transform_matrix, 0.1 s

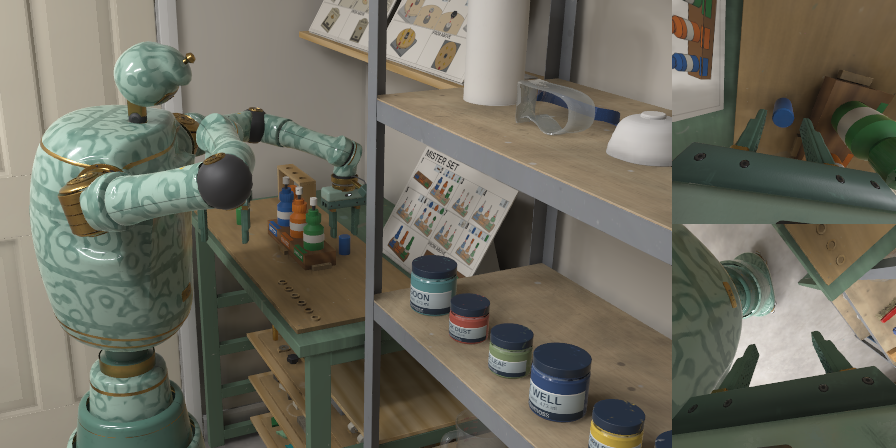R 267 -71 234, 1 -2 -100, 100 2 1, 74. L 443 412 73, 0 -1 -100, -84 -54 1, 48. Base. Camera 742 -1673 873, -14 93 -35, 99 15 0
right matrix: -0.025 1.000 0.010 0.267 0.999 0.025 -0.022 -0.071 -0.023 0.010 -1.000 0.234; gripper: 0.074
left matrix: 0.542 -0.841 -0.005 0.443 -0.841 -0.542 -0.008 0.412 0.004 0.008 -1.000 0.073; gripper: 0.048
base: 0.000 0.000 0.000

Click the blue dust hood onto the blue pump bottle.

right matrix: -0.025 1.000 0.010 0.267 0.999 0.025 -0.023 -0.070 -0.023 0.010 -1.000 0.234
left matrix: 0.541 -0.841 -0.004 0.444 -0.841 -0.541 -0.007 0.412 0.004 0.007 -1.000 0.055
